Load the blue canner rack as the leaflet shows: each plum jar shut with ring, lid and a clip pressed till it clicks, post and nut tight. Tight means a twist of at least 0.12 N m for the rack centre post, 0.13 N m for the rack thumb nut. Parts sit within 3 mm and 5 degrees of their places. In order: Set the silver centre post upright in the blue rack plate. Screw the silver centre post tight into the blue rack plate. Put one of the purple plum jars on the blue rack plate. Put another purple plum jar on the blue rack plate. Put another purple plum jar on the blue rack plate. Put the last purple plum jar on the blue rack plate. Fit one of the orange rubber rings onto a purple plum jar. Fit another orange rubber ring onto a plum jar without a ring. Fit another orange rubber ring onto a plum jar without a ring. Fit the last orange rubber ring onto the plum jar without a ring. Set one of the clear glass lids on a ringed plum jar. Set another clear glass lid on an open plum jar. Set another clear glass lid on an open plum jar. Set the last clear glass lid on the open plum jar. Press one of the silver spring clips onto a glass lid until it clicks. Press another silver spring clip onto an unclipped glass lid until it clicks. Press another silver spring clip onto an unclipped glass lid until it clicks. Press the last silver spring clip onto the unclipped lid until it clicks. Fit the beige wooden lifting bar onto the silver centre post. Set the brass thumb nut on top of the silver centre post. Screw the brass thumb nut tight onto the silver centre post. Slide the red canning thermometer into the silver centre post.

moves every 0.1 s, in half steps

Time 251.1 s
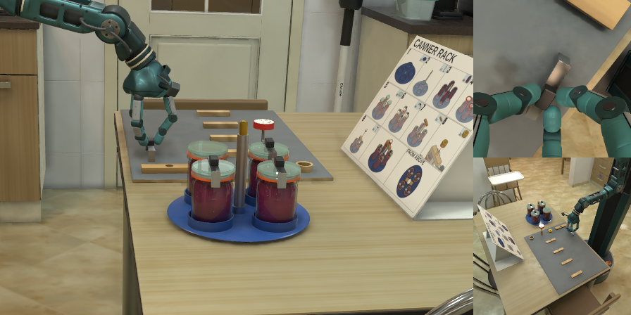C517 R457613640500600500401500483014t500479654i511506653m489506653e377532634

Rt500512496i496497498m505497499
Rt500514495i494496497m506497499
Rt500517492i492495496m507496498
Rt500517492i491495495m508495496
Rt500518491i490494494
hold
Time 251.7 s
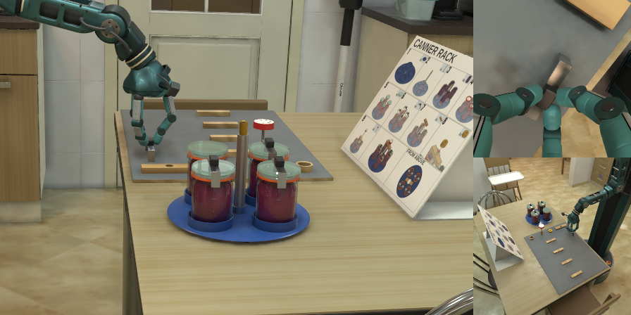C517 R457613640500600500401500483012t500481654i510506653m490506654e377532634

hold
R502488498
R507476493
R523464479
